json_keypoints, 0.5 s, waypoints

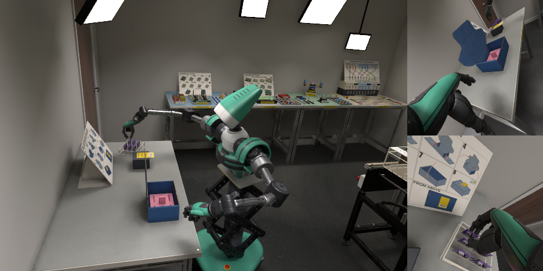R 564 -571 994, 1 0 -100, 82 -57 0, 13, tips 15 33 124, 23 61 126, 6 61 125, -10 40 66, -22 39 59. L 491 458 1023, 9 -18 -98, -48 85 -20, 96, tips 15 12 123, 23 -106 124, 6 -106 125, -10 -40 66, -21 -39 60. Base. Camera 935 1327 1845, -42 -82 -40, -90 43 7
{"right": {"points": [563.5, -571.6, 1113.8, 550.5, -561.8, 993.7, 578.1, -580.9, 993.8], "thumb": [15.2, 32.6, 124.4], "index": [23.4, 60.8, 125.7], "middle": [6.1, 61.4, 125.4], "ring": [-10.0, 40.0, 66.2], "little": [-21.6, 39.3, 59.3]}, "left": {"points": [480.1, 479.3, 1140.4, 463.2, 506.9, 1011.1, 519.4, 408.2, 1034.7], "thumb": [14.7, 12.0, 122.9], "index": [23.5, -105.6, 124.0], "middle": [6.1, -106.4, 125.3], "ring": [-10.1, -40.3, 66.0], "little": [-21.5, -38.8, 59.6]}, "base": [0.0, 0.0, 0.000]}

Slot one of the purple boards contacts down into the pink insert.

{"right": {"points": [508.4, -571.8, 1089.2, 495.1, -561.9, 969.1, 523.2, -581.2, 969.2], "thumb": [15.3, 32.3, 124.9], "middle": [6.2, 61.7, 125.5], "ring": [-10.1, 40.2, 66.2], "little": [-21.2, 39.3, 59.8]}, "left": {"points": [479.9, 479.5, 1140.4, 463.0, 507.1, 1011.1, 519.2, 408.3, 1034.7], "thumb": [14.7, 12.1, 122.8], "index": [23.4, -106.1, 123.8], "middle": [6.1, -106.6, 125.3], "ring": [-10.2, -40.4, 65.9], "little": [-20.8, -38.9, 60.0]}, "base": [0.1, 0.3, -0.001]}
